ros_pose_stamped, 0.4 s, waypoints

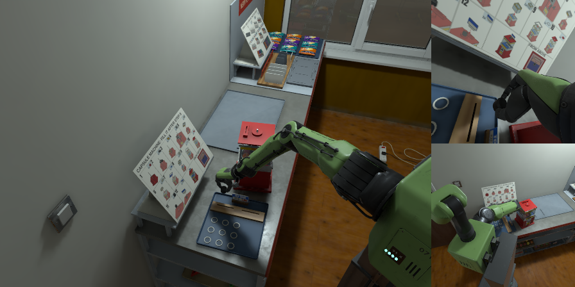R 80 -708 94, 2 -2 -100, 30 -95 3, 14, tips 15 27 124, 15 66 125, 6 45 62, -10 42 56. Base. Camera 622 33 1210, -42 -61 -67, -82 58 -2
pose: {position: {x: 0.0804, y: -0.7080, z: 0.0944}, orientation: {x: 0.989, y: 0.151, z: 0.007, w: 0.012}}
gripper: {position: 0.0136}
thumb: {thumb_x: 0.0152, thumb_y: 0.0267, thumb_z: 0.1239}
index: {index_x: 0.0151, index_y: 0.0660, index_z: 0.1248}
middle: {middle_x: 0.0064, middle_y: 0.0446, middle_z: 0.0625}
ring: {ring_x: -0.0099, ring_y: 0.0423, ring_z: 0.0559}
base: {forward: 0.0000, left: 0.0000, turn_left: 0.000}

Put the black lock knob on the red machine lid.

pose: {position: {x: 0.1691, y: -0.7137, z: 0.1407}, orientation: {x: 0.932, y: 0.361, z: 0.007, w: 0.006}}
gripper: {position: 0.0005}
thumb: {thumb_x: 0.0164, thumb_y: 0.0419, thumb_z: 0.1200}
index: {index_x: 0.0176, index_y: 0.0502, index_z: 0.1200}
middle: {middle_x: 0.0064, middle_y: 0.0446, middle_z: 0.0624}
ring: {ring_x: -0.0099, ring_y: 0.0415, ring_z: 0.0563}
